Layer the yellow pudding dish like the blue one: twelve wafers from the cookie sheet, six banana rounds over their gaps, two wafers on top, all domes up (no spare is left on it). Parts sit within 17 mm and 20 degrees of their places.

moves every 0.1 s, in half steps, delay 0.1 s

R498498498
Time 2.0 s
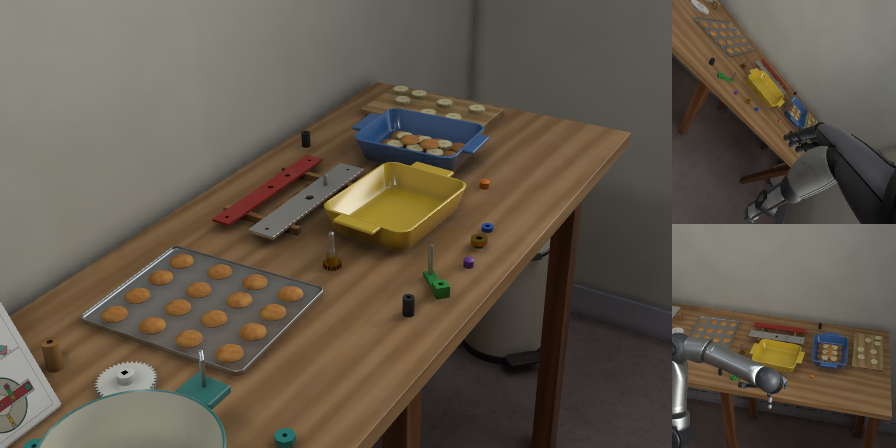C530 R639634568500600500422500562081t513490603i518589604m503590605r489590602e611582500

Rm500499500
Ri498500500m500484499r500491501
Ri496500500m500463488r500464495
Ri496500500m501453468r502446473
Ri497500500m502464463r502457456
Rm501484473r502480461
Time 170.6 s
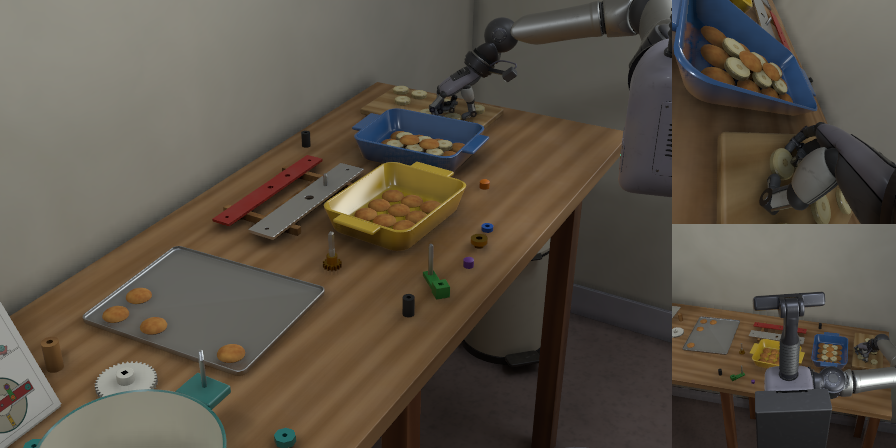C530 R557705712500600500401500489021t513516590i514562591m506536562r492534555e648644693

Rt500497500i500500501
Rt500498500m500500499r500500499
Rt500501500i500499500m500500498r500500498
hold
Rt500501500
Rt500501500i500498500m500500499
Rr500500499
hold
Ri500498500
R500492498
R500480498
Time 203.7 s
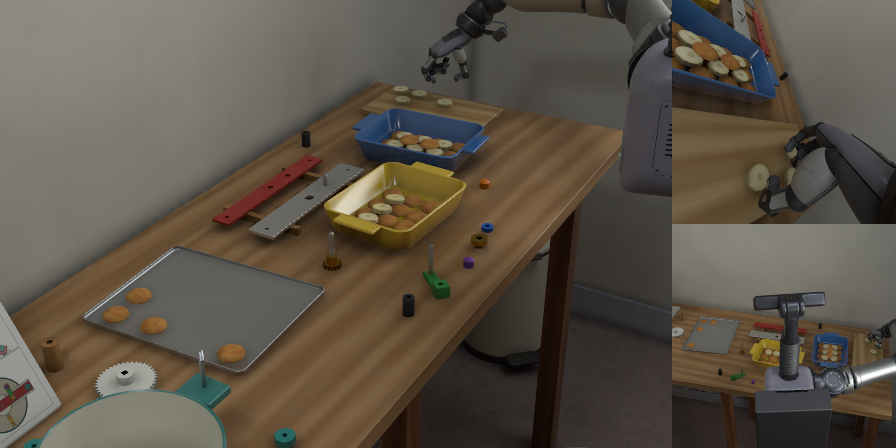C530 R555691730500600500401500488023t514514590i514564591m506536562r492534555e638638694

hold
hold
R500500498
hold
hold
R500506498t499496501i499505500
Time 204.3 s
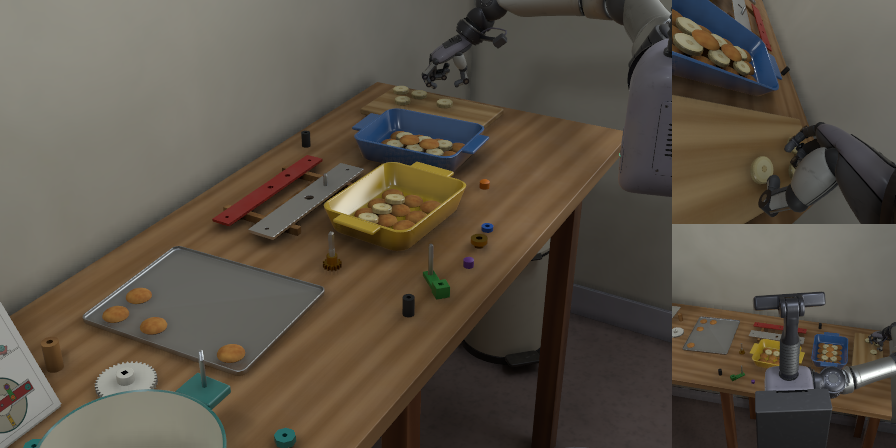C530 R555695732500600500401500489023t514514590i514564591m506536562r492534555e637639694

R500516496
R498528496
R498538496t500499500
R498540498
R500540498
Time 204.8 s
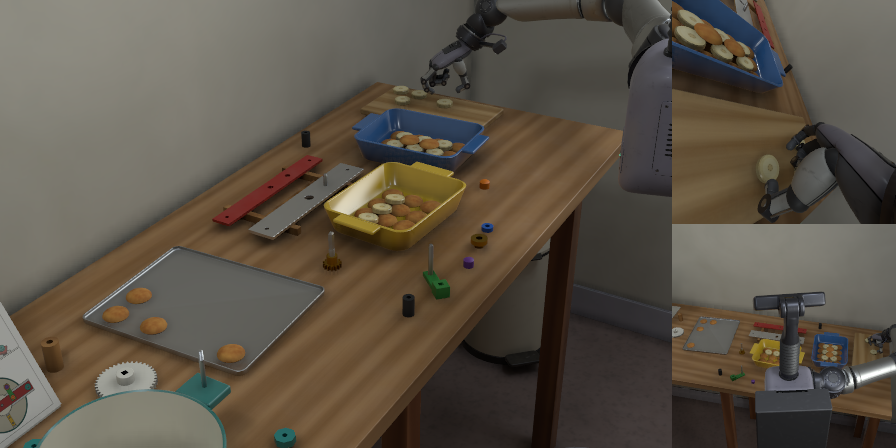C530 R555698732500600499401500489029t513511591i513568591m506536562r492534555e636639694

R500532498
R500524498
hold
hold
Rt499500500
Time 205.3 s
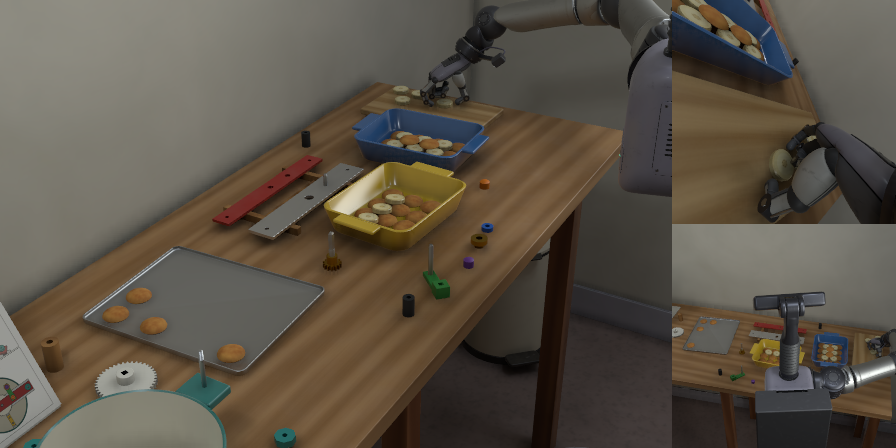C530 R555705732500600500401500489029t513511591i513568591m506536562r492534555e635640694

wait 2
Rt501506500i501495500
hold
Ri500495500
Ri500495500
Ri500495500
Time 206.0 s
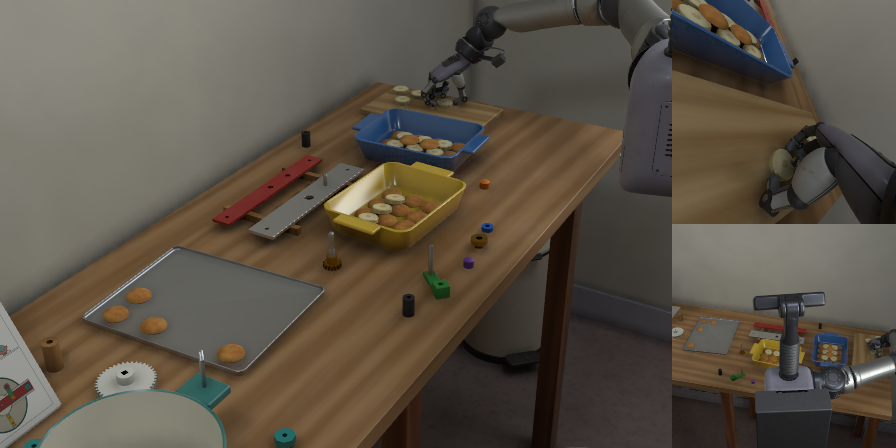C530 R555705732500600500401500489022t513515591i514564591m506536562r492534555e635640694

Rt500501500i500495500
Rt500498500i500499500
Rm500500499r500500499
Rt500501500i500498500m500500498r500500498
hold
Rm500500498
hold
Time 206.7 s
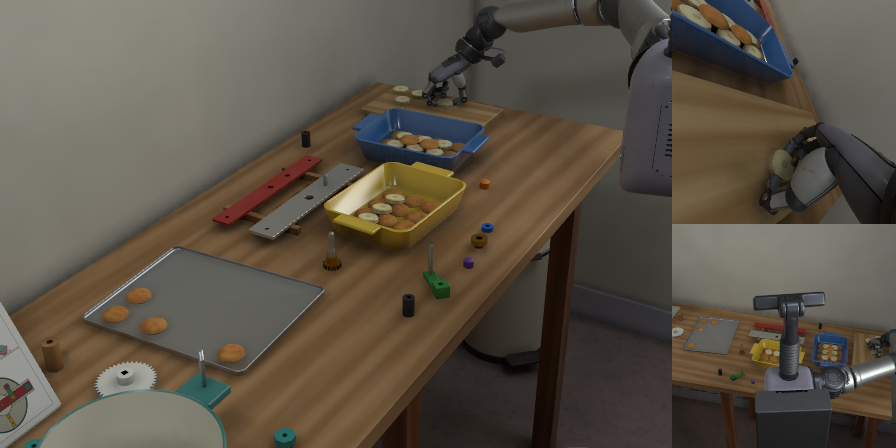C530 R555705732500600500401500489019t513516591i514560591m506536560r492534553e635640694

hold
R500488498
R500474496
R499452494
R497434488
R491418469t500502499i500498499
R484412446
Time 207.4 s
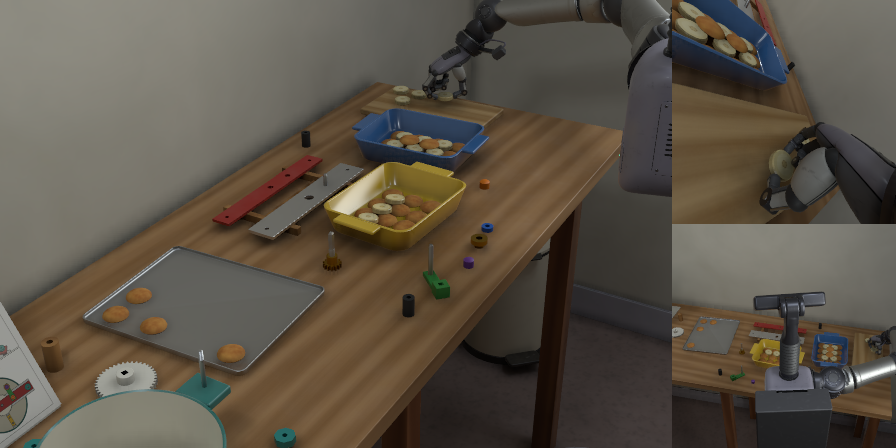C530 R555699731500600500401500489019t513516591i514560592m506536559r492534553e637639694

R476424415
R466442389
R460464371500498500500
R458480360
R458492356500498500500e496498502
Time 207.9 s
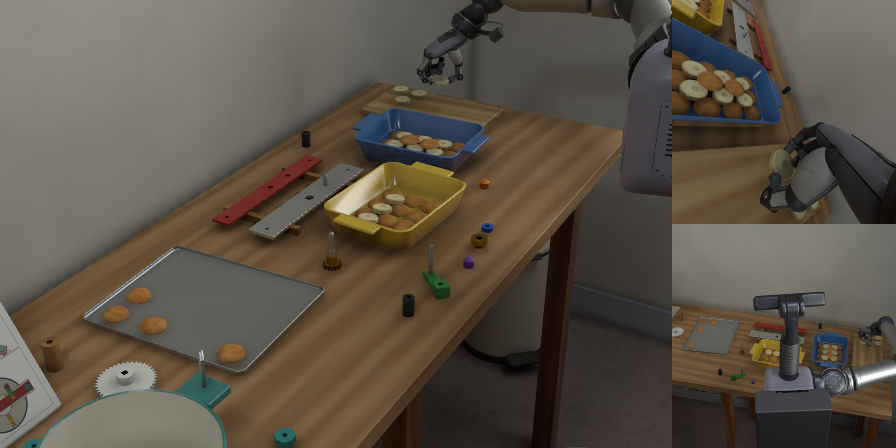C530 R550686715500600500401500489018t513517590i514559591m506536559r492534553e642638694

R458496356500498500500e484496502
R458498354
R458498354
R458498354
R458500354500498500500
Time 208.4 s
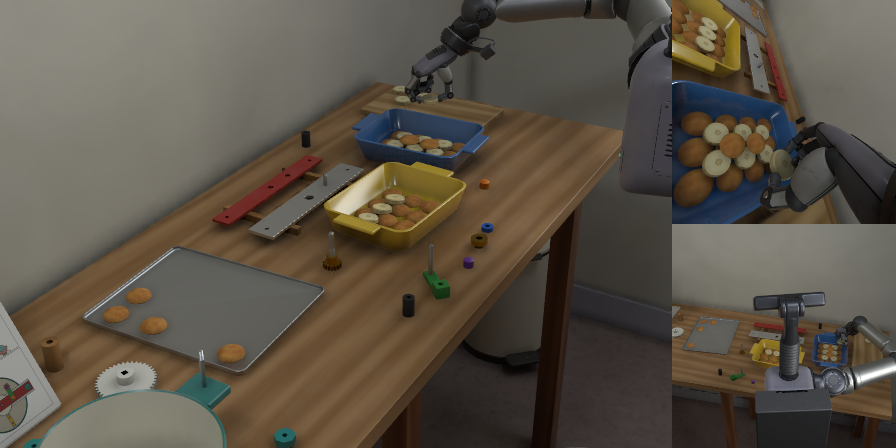C530 R542685686500600500401500488018t513517590i514559591m506536559r492534553e638636694

R458500356
R458500356
R458500356498498500500e410458482
R458500354e402462475
R458500354
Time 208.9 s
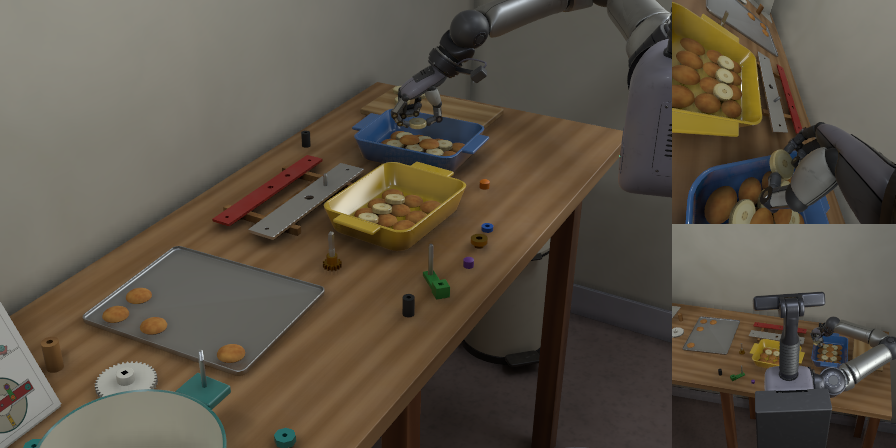C530 R533685658501600501401501487018t513517590i514559591m506536559r492534553e623627692

R458500354
R458498354500498502500
R458500356e389476435
R460500360
R463504369
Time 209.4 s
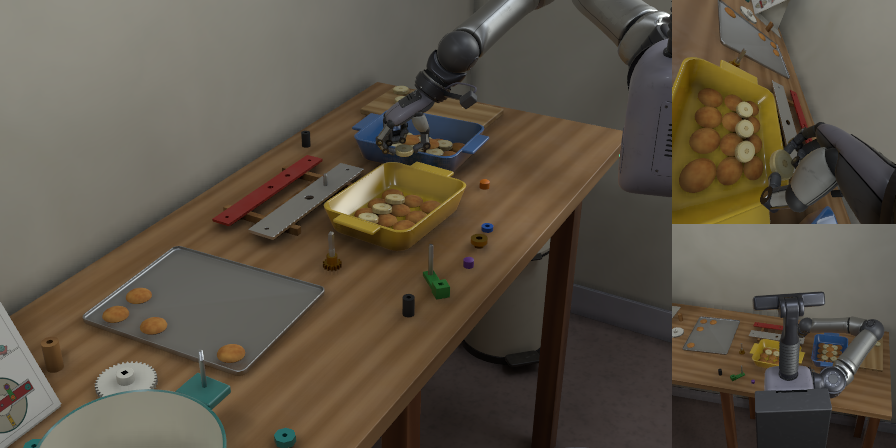C530 R525685629501600501401501486018t513517590i514559591m506536559r492534553e601620682

R467510382
R472516396
R477524419
R485530440
R490532463
